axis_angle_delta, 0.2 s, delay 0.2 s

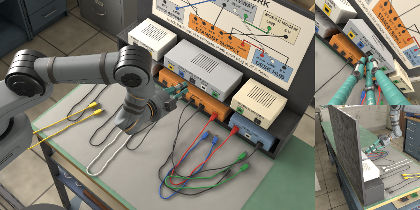R 642 -258 161, 94 0 -34, 34 0 94, 14. Base. Camera -140 -737 1257, 48 36 -80, 64 -77 4

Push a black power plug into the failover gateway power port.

position: 0.5 0.0 -0.1; rotation: 0.57 -0.17 0.80 0.1; gripper: 0.0
base: 0.0 0.0 0.0
